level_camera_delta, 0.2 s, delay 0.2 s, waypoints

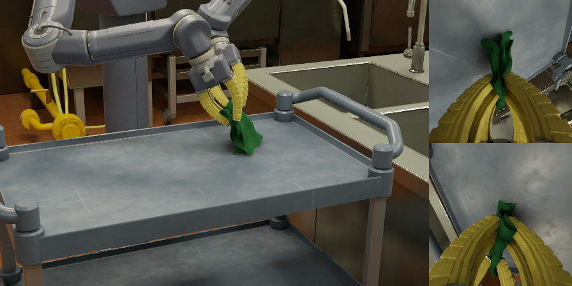R 49 549 1630, 45 89 -4, -89 45 7, 3. L 55 538 1700, 26 77 -58, 92 -37 -9, 4. Camera 1466, 0 35 94, 100 -1 0

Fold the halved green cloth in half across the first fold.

R440541506498500479502 L441543506499499485502
